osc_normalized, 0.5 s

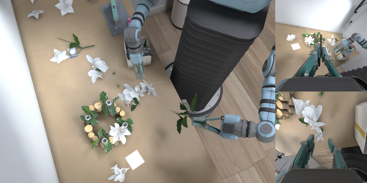R 343 -276 127, 24 30 -92, -93 -21 -31, 43. L 552 40 329, 10 -92 -38, -85 -27 45, 2. Camera 869 -63 1230, -35 -16 -92, -39 92 -1

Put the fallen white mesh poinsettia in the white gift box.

[-0.038, 0.159, -0.095, -0.290, -0.159, 0.325, 0.52, 0.000, 0.000, 0.000, 0.000, 0.000, 0.000, 0.99]
